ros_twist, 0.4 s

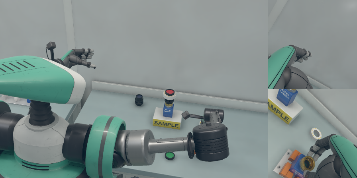R 452 -501 82, 0 -2 -100, 100 5 -1, 28, tips 14 24 124, 24 68 125, 6 66 125, -9 41 58, -21 41 53. L 482 -14 375, 38 -90 -20, -92 -38 -1, 96, tips 15 12 123, 21 -106 124, 4 -106 125, -13 -107 122, -28 -104 102. Base. Camera -754 -450 1126, 81 17 -57, 21 -98 1

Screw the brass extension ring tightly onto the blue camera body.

right_twist: {linear: {x: 0.003, y: 0.009, z: -0.002}, angular: {x: 0.00, y: -0.02, z: -0.97}}
right_gripper: {position: 0.013}
right_thumb: {thumb_x: 0.000, thumb_y: 0.005, thumb_z: -0.002}
right_index: {index_x: 0.001, index_y: -0.004, index_z: 0.001}
right_middle: {middle_x: 0.000, middle_y: -0.005, middle_z: 0.000}
right_ring: {ring_x: -0.002, ring_y: 0.003, ring_z: 0.005}
right_little: {little_x: 0.000, little_y: 0.000, little_z: 0.004}
left_twist: {linear: {x: 0.000, y: 0.000, z: 0.000}, angular: {x: 0.00, y: 0.00, z: 0.00}}
left_gripper: {position: 0.096}
left_thumb: {thumb_x: 0.000, thumb_y: 0.000, thumb_z: 0.000}
left_index: {index_x: 0.000, index_y: 0.000, index_z: 0.000}
left_middle: {middle_x: 0.000, middle_y: 0.000, middle_z: 0.000}
left_ring: {ring_x: 0.000, ring_y: 0.000, ring_z: 0.000}
left_little: {little_x: 0.000, little_y: 0.000, little_z: 0.000}
cmd_vel: {linear: {x: 0.000, y: 0.000}, angular: {z: -0.002}}
